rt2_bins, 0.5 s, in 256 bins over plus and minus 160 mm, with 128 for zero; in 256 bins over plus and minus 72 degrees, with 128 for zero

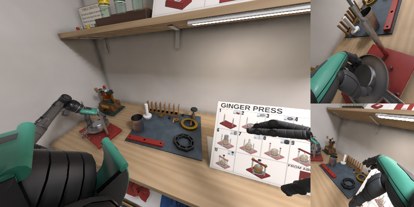R 374 1 272, -4 64 -77, 49 68 54, 96, tips 15 -12 123, 21 106 124, 4 106 125, -13 107 122, -28 104 102. L 180 728 77, 0 -1 -100, -96 29 -1, 59, tips 15 -11 124, 21 -85 125, 4 -86 126, -12 -79 122, -28 -80 109. Base. Head 46 26. Camera 107 67 503, 58 64 -49, 71 -70 -7

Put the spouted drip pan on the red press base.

0 128 128 128 128 128 128 0 128 128 128 128 128 128 128 128 128 128 128 128 128 128 128 127 127 116 128 129 126 137 128 128 128 128 128 128 128 128 128 128 128 128 128 128 128 128 128 128 128 128
